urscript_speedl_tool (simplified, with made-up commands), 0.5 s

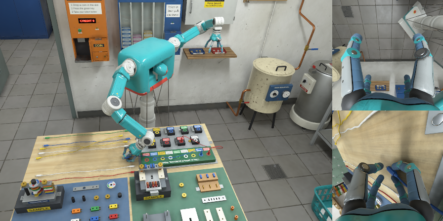R -198 1247 1147, -65 76 -3, 57 46 -68, 29, tips 0 -21 123, 21 0 122, 0 21 122, -21 0 123. L 414 843 1946, 0 100 0, -59 0 -81, 126, tips 0 73 123, 73 0 123, 0 -73 123, -73 0 123. Base. Camera 1267, 3 60 80, 100 -4 0

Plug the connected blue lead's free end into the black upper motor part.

right: speedl(in_tool([0.000, 0.000, 0.000, 0.00, 0.00, 0.00]), a=5)
right: rq_move(223)
right: set_thumb([0.000, 0.015, 0.001])
right: set_index([-0.020, 0.000, -0.002])
right: set_middle([0.000, -0.022, -0.001])
right: set_ring([0.017, 0.000, 0.002])
left: speedl(in_tool([0.000, 0.000, 0.000, 0.00, 0.00, 0.00]), a=5)
left: rq_move(0)
left: set_thumb([0.000, 0.000, 0.000])
left: set_index([0.000, 0.000, 0.000])
left: set_middle([0.000, 0.000, 0.000])
left: set_ring([0.000, 0.000, 0.000])
set_base([0.000, 0.000, 0.000])
